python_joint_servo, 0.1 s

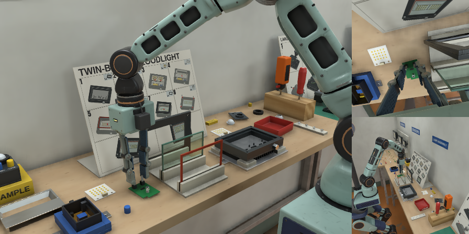R joints -20 31 19 96 -9 58 38, 432 292 45, -7 0 -100, 7 -100 0, 30. Torso joints 232. Base. Camera -226 703 483, 73 -59 -35, -63 -77 0
arm.servo_j([-0.357, 0.541, 0.337, 1.677, -0.158, 1.008, 0.670])
arm.gripper.move(0.030)
torso.move(0.232)
base.move(0.000, 0.000, 0.000)

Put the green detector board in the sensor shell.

arm.servo_j([-0.354, 0.519, 0.356, 1.647, -0.160, 1.063, 0.616])
arm.gripper.move(0.000)
